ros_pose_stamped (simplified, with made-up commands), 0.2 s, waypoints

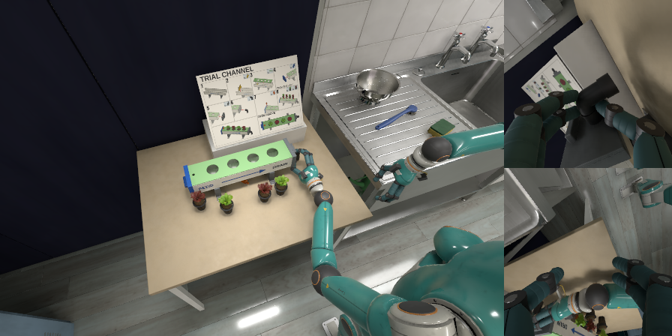R 412 -29 144, 12 30 -95, -92 39 0, 64, tips 0 -41 146, 12 40 147, -12 40 147. L 700 158 75, 100 4 2, 0 59 -81, 19, tips 0 18 143, 12 -20 146, -12 -16 145. Base. Camera 99 537 933, 56 -16 -81, -31 -95 -2
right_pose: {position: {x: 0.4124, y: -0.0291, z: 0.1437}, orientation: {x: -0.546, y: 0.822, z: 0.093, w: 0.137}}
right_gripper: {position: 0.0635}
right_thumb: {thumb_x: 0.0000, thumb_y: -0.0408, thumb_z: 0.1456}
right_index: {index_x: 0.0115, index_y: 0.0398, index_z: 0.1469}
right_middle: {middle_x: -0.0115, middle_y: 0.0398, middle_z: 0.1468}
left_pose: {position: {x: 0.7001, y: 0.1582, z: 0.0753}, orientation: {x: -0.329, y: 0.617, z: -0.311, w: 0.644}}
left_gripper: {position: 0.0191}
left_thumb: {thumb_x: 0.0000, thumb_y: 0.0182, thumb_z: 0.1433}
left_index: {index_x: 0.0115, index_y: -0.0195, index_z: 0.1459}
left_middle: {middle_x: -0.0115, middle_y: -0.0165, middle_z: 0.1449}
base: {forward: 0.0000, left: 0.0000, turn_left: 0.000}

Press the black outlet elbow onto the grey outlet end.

right_pose: {position: {x: 0.4106, y: -0.0275, z: 0.1433}, orientation: {x: -0.546, y: 0.822, z: 0.092, w: 0.136}}
right_gripper: {position: 0.0637}
right_thumb: {thumb_x: 0.0000, thumb_y: -0.0406, thumb_z: 0.1456}
right_index: {index_x: 0.0115, index_y: 0.0395, index_z: 0.1469}
right_middle: {middle_x: -0.0115, middle_y: 0.0404, middle_z: 0.1467}
left_pose: {position: {x: 0.7002, y: 0.1778, z: 0.0849}, orientation: {x: -0.325, y: 0.597, z: -0.308, w: 0.665}}
left_gripper: {position: 0.0044}
left_thumb: {thumb_x: 0.0000, thumb_y: -0.0170, thumb_z: 0.1209}
left_index: {index_x: 0.0115, index_y: 0.0121, index_z: 0.1306}
left_middle: {middle_x: -0.0115, middle_y: 0.0115, middle_z: 0.1309}
base: {forward: 0.0000, left: -0.0001, turn_left: 0.000}
